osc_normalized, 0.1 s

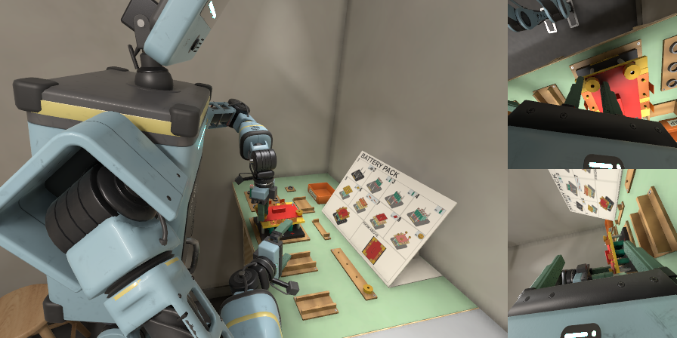R 328 62 130, 61 79 0, 1 -1 -100, 110. L 281 249 99, 1 0 -100, 43 90 0, 32. Base. Camera 183 -563 633, 7 91 -40, 100 -8 0

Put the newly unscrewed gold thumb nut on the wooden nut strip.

[0.000, 0.000, 0.000, 0.000, 0.000, 0.000, -1.00, -0.003, -0.003, -0.004, 0.009, 0.003, -0.284, 0.41, 0.000, 0.000, 0.000]
